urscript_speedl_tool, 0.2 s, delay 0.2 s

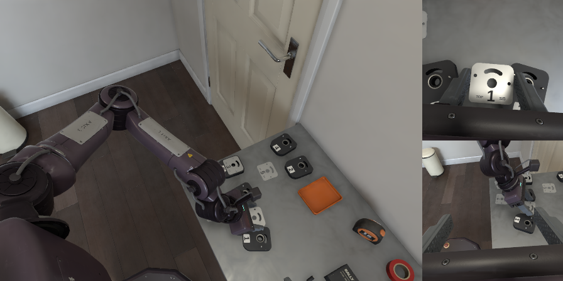R 61 576 23, -39 50 78, 90 2 44, 110. L 89 813 251, 56 82 13, 21 1 -98, 59. Camera 865, -4 84 54, 100 5 0

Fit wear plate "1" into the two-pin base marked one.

speedl(in_tool([-0.001, 0.000, -0.001, 0.00, 0.00, 0.00]), a=5) # right
rq_move(0) # right
speedl(in_tool([-0.007, 0.082, 0.032, -0.19, 0.00, 0.30]), a=5) # left
rq_move(151) # left
